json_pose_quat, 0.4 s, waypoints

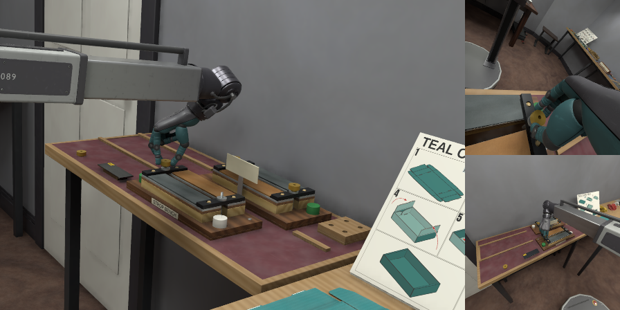R 636 287 82, -5 2 -100, -90 44 6, 18, tips 16 30 121, 24 64 123, 6 63 123, -8 29 64, -17 31 56. Base. Camera 200 -1090 527, 39 88 -28, 92 -38 9
{"arm": {"position": [0.636, 0.287, 0.082], "rotation": [0.019, 0.528, -0.849, -0.021], "gripper": 0.018, "thumb": [0.016, 0.030, 0.121], "index": [0.024, 0.064, 0.123], "middle": [0.006, 0.063, 0.123], "ring": [-0.008, 0.029, 0.064], "little": [-0.017, 0.031, 0.056]}, "base": [0.000, 0.000, 0.000]}

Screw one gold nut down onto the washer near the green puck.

{"arm": {"position": [0.634, 0.286, 0.080], "rotation": [0.005, 0.521, -0.853, -0.007], "gripper": 0.003, "thumb": [0.018, 0.046, 0.116], "index": [0.023, 0.056, 0.121], "middle": [0.006, 0.056, 0.120], "ring": [-0.008, 0.029, 0.063], "little": [-0.017, 0.031, 0.057]}}
